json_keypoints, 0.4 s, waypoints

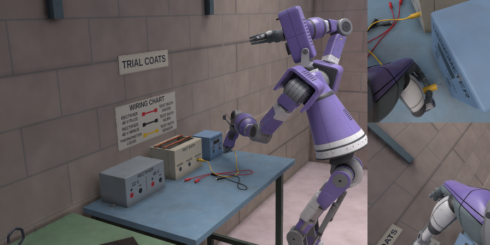R 389 -89 681, 77 61 -16, 61 -79 -6, 96, tips 15 -12 123, 21 106 124, 4 106 125, -13 107 122. L 546 -48 39, 32 -46 -83, 4 -87 50, 2, tips 18 -34 106, 19 -57 107, 6 -46 62, -10 -43 55. Base. Camera -595 2048 784, 55 -80 -23, -83 -56 -5
{"right": {"points": [296.6, -163.1, 700.8, 353.6, -43.7, 684.6, 424.8, -135.0, 677.5], "thumb": [14.9, -12.0, 123.1], "index": [21.1, 105.6, 124.2], "middle": [3.9, 106.3, 125.3], "ring": [-12.5, 106.7, 121.6]}, "left": {"points": [508.3, 8.1, 138.2, 546.9, -57.2, 44.6, 546.1, -38.0, 33.5], "thumb": [17.7, -34.2, 106.2], "index": [18.5, -57.1, 107.1], "middle": [6.5, -45.5, 62.1], "ring": [-9.9, -43.4, 55.0]}, "base": [0.0, 0.0, 0.000]}

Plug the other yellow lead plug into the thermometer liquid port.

{"right": {"points": [296.6, -163.0, 700.7, 353.6, -43.7, 684.5, 424.8, -135.0, 677.5]}, "left": {"points": [523.0, 7.4, 138.4, 561.6, -57.0, 44.3, 560.9, -39.7, 34.2], "thumb": [19.4, -43.2, 102.0], "index": [20.1, -48.3, 102.2], "middle": [6.5, -45.6, 62.0], "ring": [-10.0, -43.5, 54.9]}}
